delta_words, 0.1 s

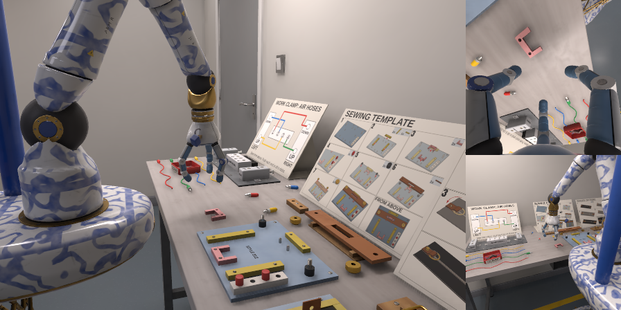R -76 259 890, 2 100 4, -79 -1 62, 80, tips 0 -48 146, 41 24 146, -42 24 147. Base. Camera 360, 0 22 97, 100 0 0

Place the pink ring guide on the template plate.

R right 14 down 20 near 43 tipnear 2 ccw 1 tipleft 1 open 1t500500500i500500500m500500500
